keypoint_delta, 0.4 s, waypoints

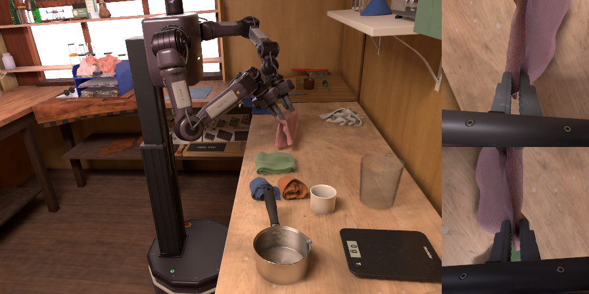R 213 477 1312, 55 84 -5, 70 -49 -52, 9. L 273 475 1392, 39 87 -32, -70 50 52, 8. Base. Camera 1514, -3 42 91, 100 7 0

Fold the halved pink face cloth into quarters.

R520504474513491507510492521 L491506489531488501527489515 B500500500
